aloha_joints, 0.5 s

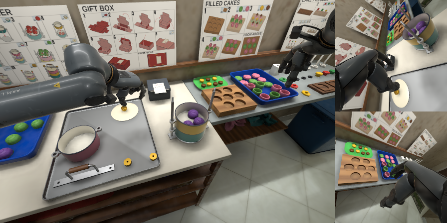R joints 77 113 -66 98 -92 70 -142, 520 -471 261, 0 0 -100, 86 -51 0, 80, tips 17 -1 124, 28 95 125, 6 95 125, -13 40 67. L joints 71 70 -61 127 66 -58 21, 564 70 179, 26 12 -96, -59 81 -6, 31, tips 17 -14 123, 26 -78 125, 6 -43 74, -13 -40 66. Torso joints 570. Base. Head -7 43. Camera 132 -10 510, 72 -9 -69, -12 -99 0
[1.247, 1.220, -1.068, 2.210, 1.148, -1.016, 0.364, 0.32, 0.017, -0.014, 0.123, 0.026, -0.078, 0.125, 0.006, -0.043, 0.074, -0.013, -0.040, 0.066, 1.352, 1.981, -1.151, 1.704, -1.599, 1.224, -2.484, 0.83, 0.017, -0.001, 0.124, 0.028, 0.095, 0.125, 0.006, 0.095, 0.125, -0.013, 0.040, 0.067, 0.570, 0.000, 0.000, 0.000, -0.122, 0.759]

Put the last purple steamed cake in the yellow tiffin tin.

[1.151, 1.394, -1.043, 2.292, 0.994, -1.119, 0.674, 0.32, 0.017, -0.014, 0.123, 0.026, -0.078, 0.125, 0.006, -0.043, 0.075, -0.013, -0.040, 0.066, 1.353, 1.981, -1.151, 1.704, -1.600, 1.224, -2.484, 0.83, 0.017, -0.002, 0.124, 0.028, 0.094, 0.125, 0.006, 0.095, 0.125, -0.013, 0.041, 0.066, 0.570, 0.000, 0.000, 0.000, -0.121, 0.759]
